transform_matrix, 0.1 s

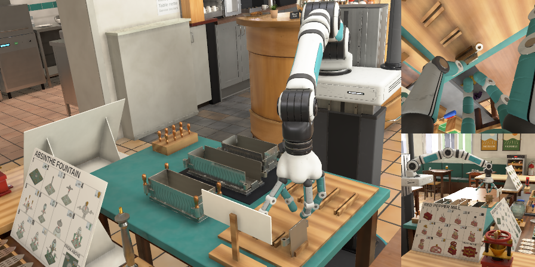R 750 219 958, 0 3 -100, 9 100 3, 20, tips 0 -18 146, 113 -37 129, 10 14 147, -10 15 147, -113 -37 129. Base. Camera 1520 599 1497, -70 -61 -37, -62 78 -9
matrix: -0.996 0.089 0.002 0.750 0.089 0.996 0.028 0.219 0.000 0.029 -1.000 0.958; gripper: 0.020; thumb: 0.000 -0.018 0.146; index: 0.113 -0.037 0.129; middle: 0.010 0.014 0.147; ring: -0.010 0.015 0.147; little: -0.113 -0.037 0.129
base: 0.000 0.000 0.000

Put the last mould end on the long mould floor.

matrix: -0.995 0.095 0.005 0.752 0.096 0.995 0.019 0.218 -0.003 0.020 -1.000 0.940; gripper: 0.015; thumb: 0.000 -0.015 0.146; index: 0.113 -0.036 0.129; middle: 0.008 0.011 0.147; ring: -0.008 0.012 0.147
